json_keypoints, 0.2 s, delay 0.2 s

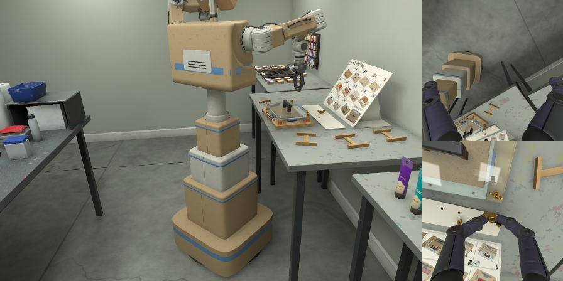R 432 -246 953, 0 0 -100, 55 84 0, 12, tips 0 -15 145, 0 13 146. L 391 429 1130, 0 0 -100, 98 18 0, 126, tips 0 101 127, 0 -103 129. Base. Camera -1158 -1090 1412, 65 65 -40, 68 -73 -6
{"right": {"points": [432.1, -245.9, 1073.5, 423.4, -259.3, 953.5, 440.7, -232.9, 953.5], "thumb": [0.0, -14.8, 145.4], "index": [0.0, 13.4, 146.0]}, "left": {"points": [390.9, 429.5, 1249.8, 462.6, 442.7, 1129.7, 318.9, 416.0, 1129.9], "thumb": [0.0, 101.1, 126.5], "index": [0.0, -102.7, 128.7]}, "base": [0.0, 0.0, 0.000]}

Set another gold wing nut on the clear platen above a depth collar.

{"right": {"points": [413.8, -229.5, 1074.1, 411.2, -238.8, 954.1, 416.2, -219.4, 954.1], "thumb": [0.0, -4.4, 141.5], "index": [0.0, -1.2, 139.1]}, "left": {"points": [391.2, 429.3, 1249.6, 462.7, 442.6, 1129.4, 319.1, 415.9, 1129.8], "thumb": [0.0, 101.7, 125.9], "index": [0.0, -102.6, 128.8]}, "base": [0.1, 0.0, 0.000]}
